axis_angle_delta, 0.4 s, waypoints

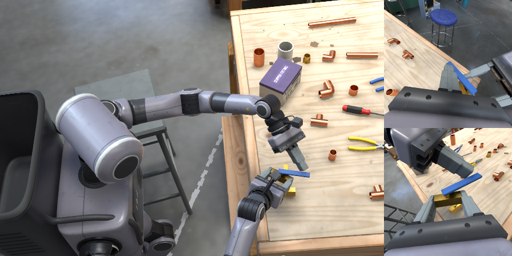R 566 37 172, 52 71 -48, 80 -60 -2, 60. L 636 48 203, 40 -72 -57, -87 -49 0, 0. Camera 370 -696 1471, -3 59 -80, 99 -8 -10

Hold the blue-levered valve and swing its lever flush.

right position: -0.3 0.4 0.3; rotation: 0.19 -0.48 0.86 1.4; gripper: 4.9
left position: -0.5 -3.0 0.0; rotation: -0.38 -0.69 0.61 0.3; gripper: 0.0
